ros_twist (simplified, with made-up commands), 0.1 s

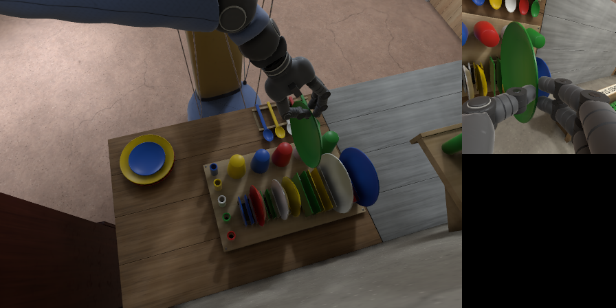R 706 7 363, 25 54 -80, -7 84 54, 0, tips 0 -14 175, 15 7 176, -15 7 176. Base. Camera 984 -314 927, -37 14 -92, 33 94 1

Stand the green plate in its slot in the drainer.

twist: {linear: {x: 0.016, y: 0.013, z: -0.014}, angular: {x: 0.00, y: 0.00, z: 0.00}}
gripper: {position: 0.000}
thumb: {thumb_x: 0.000, thumb_y: 0.000, thumb_z: 0.000}
index: {index_x: 0.000, index_y: 0.000, index_z: 0.000}
middle: {middle_x: 0.000, middle_y: 0.000, middle_z: 0.000}
cmd_vel: {linear: {x: 0.000, y: 0.000}, angular: {z: 0.00}}
